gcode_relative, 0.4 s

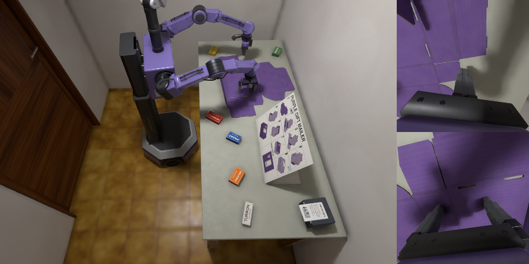R 598 -121 15, 0 0 -100, -100 4 0, 94. L 649 183 74, 0 0 -100, 35 94 0, 0. Base. Camera 113 -1143 1193, 7 53 -85, 99 -16 -1

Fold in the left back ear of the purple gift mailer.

T1 G91 G1 X0.0 Y0.0 Z0.0 A0.0 B0.0 C0.0 S94.0
T2 G91 G1 X13.2 Y7.8 Z-41.5 A0.0 B0.3 C10.0 S0.0
